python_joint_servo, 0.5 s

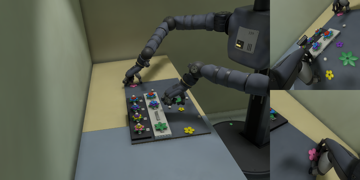R joints 86 55 -107 90 -129 52 -109, 629 -347 5, 0 0 -100, 95 -30 0, 26, tips 16 18 107, 16 76 107, 6 43 74, -10 40 66, -21 39 59. L joints 74 30 -83 99 52 -62 43, 573 29 50, 0 0 -100, -86 51 0, 19, tips 17 -23 106, 17 -70 108, 6 -44 74, -10 -40 65, -21 -39 60. Torso joints 562. Camera 1059 810 667, -31 -82 -49, -91 40 -9
right.servo_j([1.509, 0.957, -1.860, 1.565, -2.256, 0.914, -1.894])
right.gripper.move(0.026)
right.move_thumb(0.016, 0.018, 0.107)
right.move_index(0.016, 0.076, 0.107)
right.move_middle(0.006, 0.043, 0.074)
right.move_ring(-0.010, 0.040, 0.066)
right.move_little(-0.021, 0.039, 0.059)
left.servo_j([1.298, 0.529, -1.453, 1.730, 0.904, -1.087, 0.758])
left.gripper.move(0.019)
left.move_thumb(0.017, -0.023, 0.106)
left.move_index(0.017, -0.070, 0.108)
left.move_middle(0.006, -0.044, 0.074)
left.move_ring(-0.010, -0.040, 0.065)
left.move_little(-0.021, -0.039, 0.060)
torso.move(0.562)

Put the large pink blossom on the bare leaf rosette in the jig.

right.servo_j([1.509, 0.957, -1.860, 1.563, -2.253, 0.915, -1.896])
right.gripper.move(0.027)
right.move_index(0.016, 0.075, 0.108)
right.move_little(-0.021, 0.039, 0.060)
left.servo_j([1.247, 0.581, -1.478, 1.861, 0.871, -1.057, 0.739])
left.move_index(0.017, -0.071, 0.107)
left.move_ring(-0.010, -0.040, 0.066)
